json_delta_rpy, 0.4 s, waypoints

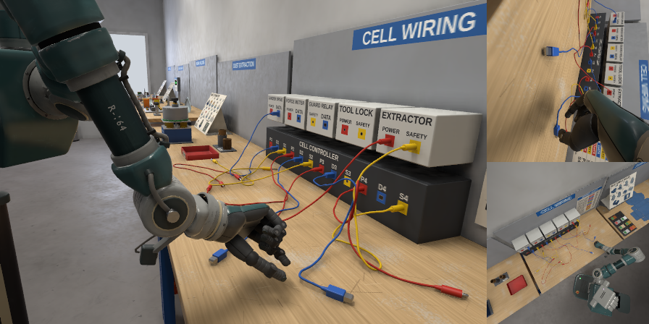R 63 -581 47, 15 -77 -62, 98 18 0, 14, tips 15 27 124, 15 67 126, 6 44 74, -10 40 66, -21 39 59. Base. Camera -371 -724 339, 87 42 -25, 44 -90 1

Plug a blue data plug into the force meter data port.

{"arm": {"position": {"x": 7.5, "y": -23.0, "z": 74.6}, "rotation": {"roll": 0.0, "pitch": 0.0, "yaw": -9.9}, "thumb": {"thumb_x": -0.2, "thumb_y": -0.4, "thumb_z": 0.1}, "index": {"index_x": 0.1, "index_y": 0.2, "index_z": -0.4}, "middle": {"middle_x": -0.1, "middle_y": 0.4, "middle_z": -0.7}, "ring": {"ring_x": 0.0, "ring_y": 0.1, "ring_z": 0.2}, "little": {"little_x": 0.5, "little_y": 0.7, "little_z": 0.0}}}
